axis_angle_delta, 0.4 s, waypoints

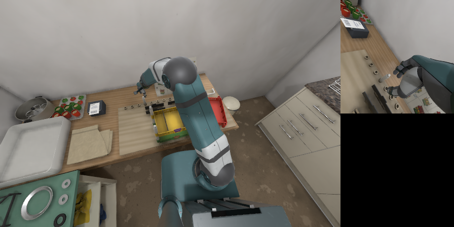R 608 330 240, -2 -1 -100, 87 50 -2, 38, tips 15 20 124, 24 73 126, 7 73 125. Base. Head -4 58. Camera 9 169 895, 53 -3 -84, -6 -100 0

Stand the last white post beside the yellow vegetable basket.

position: 7.5 2.9 -10.1; rotation: 0.43 -0.66 -0.61 1.4; gripper: 3.8; thumb: 0.0 0.2 0.0; index: 0.0 -0.1 0.0; middle: 0.0 -0.1 0.0
base: 0.0 0.0 0.0
